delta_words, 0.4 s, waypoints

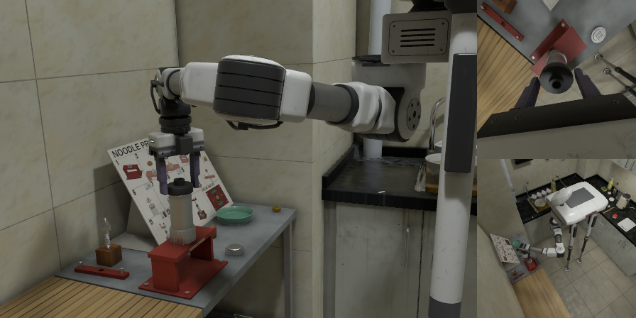R -140 284 980, 0 100 0, 82 0 58, 66. Base. Camera 501, -1 23 97, 100 4 0

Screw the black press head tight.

R up 1 ccw 50 B500500500
